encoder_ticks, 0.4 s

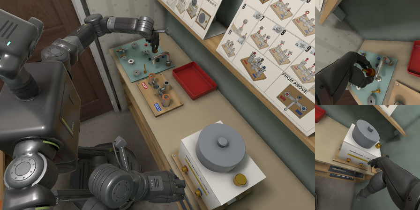R joints 89 82 -59 138 -102 87 -125, 362 -293 237, 0 0 -100, 100 0 0, 96, tips 15 -12 123, 21 106 124, 4 106 125, -13 107 122, -28 104 102. L joints 74 67 -59 109 48 -112 97, 462 437 166, 1 0 -100, -34 -94 0, 22, tips 15 -24 124, 25 -61 125, 5 -61 125, -10 -43 56, -22 -42 51. Torso joints 254. Base. Camera 347 -406 834, 8 56 -82, 99 -17 -2
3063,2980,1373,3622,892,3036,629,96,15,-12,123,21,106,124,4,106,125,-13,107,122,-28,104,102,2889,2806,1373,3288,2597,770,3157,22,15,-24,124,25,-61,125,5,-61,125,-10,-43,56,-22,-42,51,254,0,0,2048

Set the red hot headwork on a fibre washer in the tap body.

3062,2981,1372,3622,891,3034,629,96,15,-12,123,21,106,124,4,106,125,-13,107,122,-28,104,102,3169,2745,1022,3292,2771,727,3468,7,18,-49,117,22,-49,121,5,-49,119,-10,-42,56,-21,-41,51,255,0,0,2048
